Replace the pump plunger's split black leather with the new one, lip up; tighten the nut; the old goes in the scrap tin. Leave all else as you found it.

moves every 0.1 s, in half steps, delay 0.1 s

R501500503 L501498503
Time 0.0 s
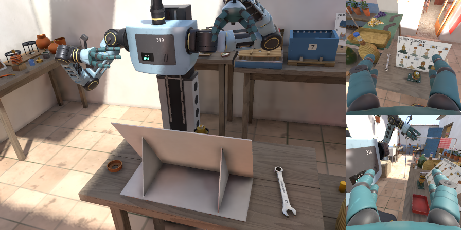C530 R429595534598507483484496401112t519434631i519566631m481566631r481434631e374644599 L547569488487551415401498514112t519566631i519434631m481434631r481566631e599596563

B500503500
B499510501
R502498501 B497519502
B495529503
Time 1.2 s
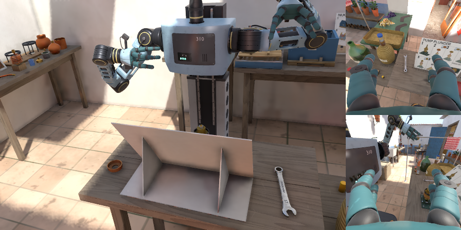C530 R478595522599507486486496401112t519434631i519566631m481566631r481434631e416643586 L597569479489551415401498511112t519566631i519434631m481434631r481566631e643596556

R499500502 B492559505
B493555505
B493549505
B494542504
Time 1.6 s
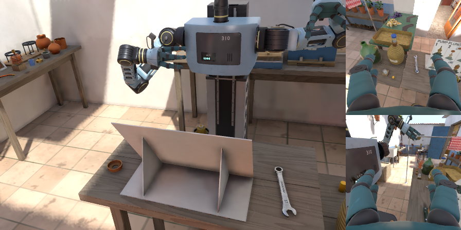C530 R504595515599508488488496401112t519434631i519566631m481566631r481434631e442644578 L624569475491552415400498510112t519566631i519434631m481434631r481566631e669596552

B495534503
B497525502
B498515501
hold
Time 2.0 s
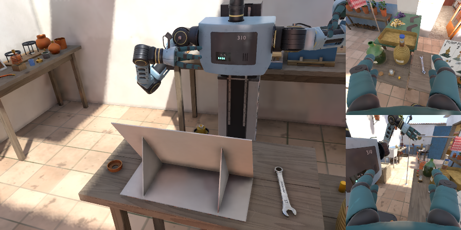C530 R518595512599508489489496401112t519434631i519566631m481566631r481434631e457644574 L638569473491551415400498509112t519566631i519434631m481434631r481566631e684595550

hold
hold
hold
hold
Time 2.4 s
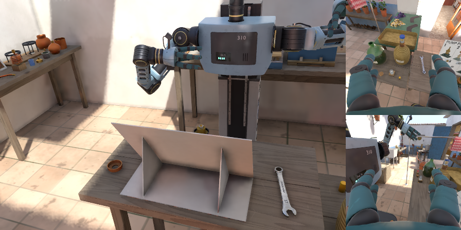C530 R517595512599507488489496401112t519434631i519566631m481566631r481434631e459644574 L637569473491551415400498509112t519566631i519434631m481434631r481566631e685595550

hold
hold
hold
hold
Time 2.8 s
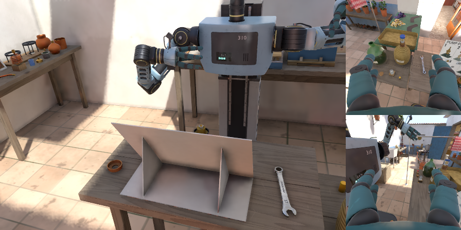C530 R518595512599507489489496401112t519434631i519566631m481566631r481434631e459644574 L638569473491552415400498509112t519566631i519434631m481434631r481566631e685596550

hold
hold
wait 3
R517482456527510514500t500507500i500493500m500493500r500507500 L481514465t500493500i500507500m500507500r500493500
R532466412553522528500t500512500i500488500m500488500r500512500 L464532432t500488500i500512500m500512500r500488500
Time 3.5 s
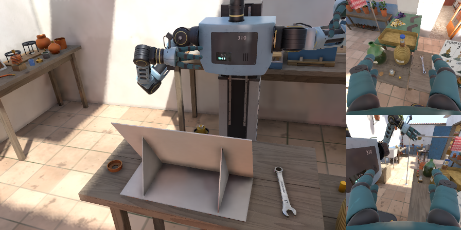C530 R518595512599508488489496401112t519434631i519565631m481566631r481434631e459644574 L638569473491551415400498509112t519566631i519434631m481434631r481566631e685596550

R533462373570542540500t500511500i500489500m500489500r500511500 L444556410504502500500t500488500i500512500m500512500r500488500
R518470359568558546500t500511499i500489499m500489499r500511499 L434574411510502499500t500489500i500511500m500511500r500489500
R478498363549570551500t500511500i500489500m500489500r500511500 L427588423514502499500t500489500i500511500m500511500r500489500
R440532379528570554500t500512500i500489500m500489500r500511500 L424594436517504499500t500489494i500511496m500511496r500489496
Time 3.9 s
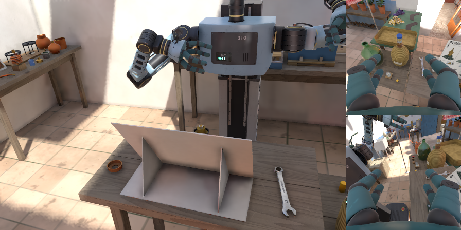C530 R523591493591534477468526409086t519450631i519552631m481552631r481448631e450627558 L630578459491555417400498509086t519551631i519448631m481448631r481552631e686591543

R406578415506552555500t500512500i500488500m500488500r500512500 L422598443517504499500t500489488i500511491m500511491r500489491
R387614455491528553500t500512500i500489500m500489500r500511500 L420600447517504499500t500484482i500515484m500515484r500485484
R381642496484504549500t500512500i500489500m500489500r500511500 L419604449517502499500t500486486i500515484m500515484r500485484
R391652525483488544500t500512500i500488500m500488500r500512500 L419604449517502499500t500490490i500512487m500512487r500488487
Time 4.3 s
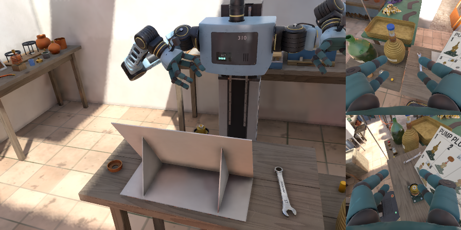C530 R509604479569559458440516422058t519465631i519538631m481538631r481462631e446617556 L618593449491563423401498510052t519532617i519464621m481464621r481536621e684588529

R423634531488486532500t500510500i500488500m500488500r500512500 L419604449517502499500t500492495i500509491m500509491r500491491
R459606522493490519500t500505500i500489500m500490500r500511500 L422604448519504500500t500498498i500507495m500507495r500493495
R484576511t500503500i500494500r500506500 L422606448519504500500t500497499i500502498m500502498r500498498
R497554505t500503499i500496499m500496499r500504499 L423606446519504500500t500498499i500503499m500503499r500497499e441542408
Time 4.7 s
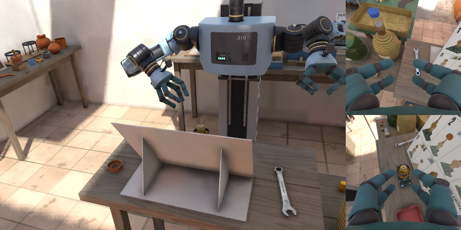C530 R497625482562566458443501418034t519475631i519525632m481526632r481475632e442619571 L605610440490570430401497511032t519524610i519476610m481476610r481524610e679592512

R498538503t500508498i500490497m500490497r500510497e503512511 L422606448517502499500t500496498i500503498m500503498r500497498e434540416
R501524503t500501500i500499500m500499500r500501500 L422604448517502499500t500499499i500502499m500502499r500498499
R501514503t500498501 L423606449517502499500
R501506503 L423606449517504499500
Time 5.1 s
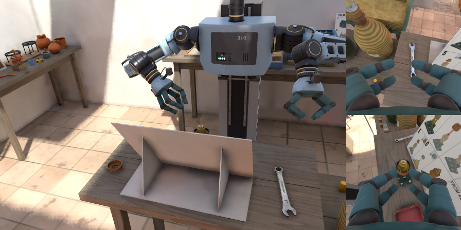C530 R496631482561567458444500417024t519480630i519520630m481520630r481480630e443621574 L593627431490578438401497512027t519521609i519478609m481478609r481522609e669598497

L428610452517504499500
L434614455517504499500
L445614464
L457612474507502500500
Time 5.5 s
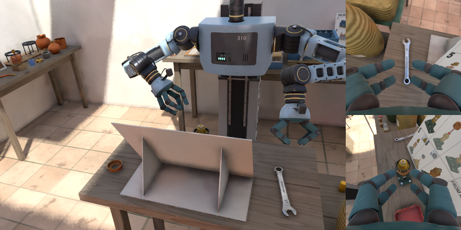C530 R496632482561567458444500417029t519477631i519523631m481523631r481477631e443621574 L582645423490584447401496514027t519522609i519478609m481478609r481522609e657605488

L472594485
L485576493
L494554499
L500538500
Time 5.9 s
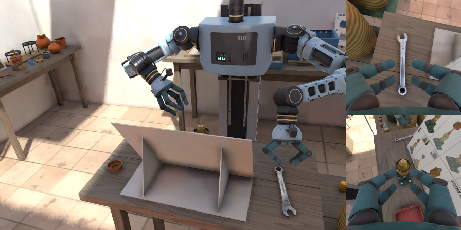C530 R496632482561567458444500417030t519477631i519523631m481523631r481477631e443621575 L577660420489585449401496514027t519522609i519478609m481478609r481522609e651611485

hold
hold
L501502503
hold
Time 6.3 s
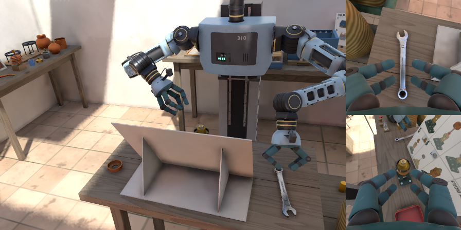C530 R496632482561567458444500417030t519477631i519523631m481523631r481477631e443621575 L577663420489585448401496514027t519522609i519478609m481478609r481522609e650613485

hold
hold
hold
R502498504 L501498503
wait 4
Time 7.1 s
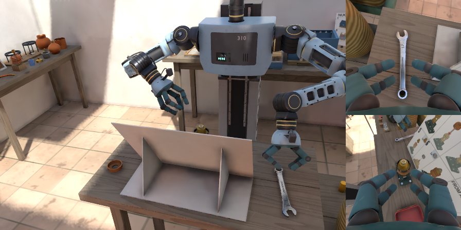C530 R496632483561567458444500417030t519477631i519523631m481523631r481477631e443621575 L577663421489585448401496514027t519522609i519478609m481478609r481522609e650613485

L501512498515500498500
L500524493529500494500
L499534490543500491500
L498536487547500491500
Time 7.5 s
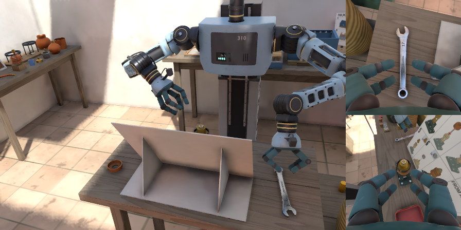C530 R496632483561567458444500417030t519477631i519523631m481523631r481477631e443621575 L577666420491589456401497514027t519522609i519478609m481478609r481522609e649613484

L497538489548500490500
L497538489548500490500
L497536489548500490500
L498536492546500490500
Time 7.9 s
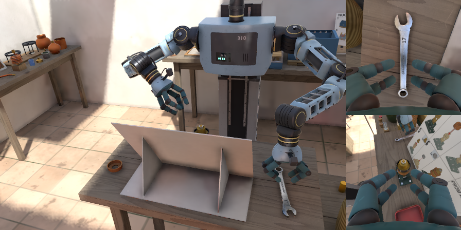C530 R496632483561567458444500417030t519477631i519523631m481523631r481477631e443621575 L577673418496598482401499513027t519522609i519478609m481478609r481522609e638614480

L498538496532500494500
L498538499
L500534500
L502526501
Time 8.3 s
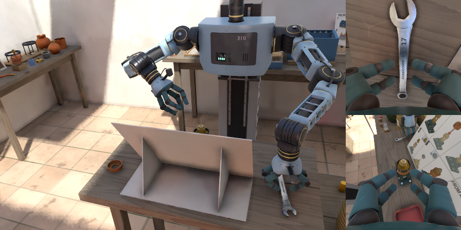C530 R496632483561567458444500417030t519477631i519523631m481523631r481477631e443621575 L576679417500600500401500513027t519522609i519478609m481478609r481522609e625614477

L502516501
hold
hold
L501500503
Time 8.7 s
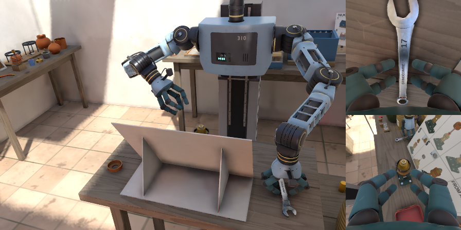C530 R496632483561567458444500417030t519477631i519523631m481523631r481477631e443621575 L576682417500600500401500513027t519522609i519478609m481478609r481522609e623615477

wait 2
Lt500496501i500505501m500505501r500495501
hold
Lt500495500i500505500m500505500r500495500
Lt500495500i500505500m500505500r500495500
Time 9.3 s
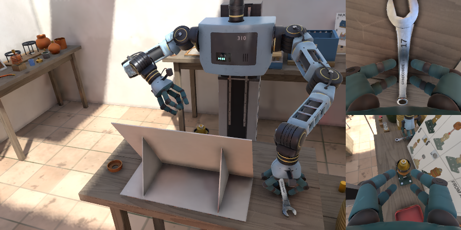C530 R496632483561567458444500417030t519477631i519523631m481523631r481477631e443621575 L576682417500600500401500513022t519519609i519481609m481481609r481519609e623616477

Lt500495500i500505500m500505500r500495500
Lt500495500i500505500m500505500r500495500
Lt500495500i500505500m500503500r500495500
Lt500499499i500501499m500501499r500499499
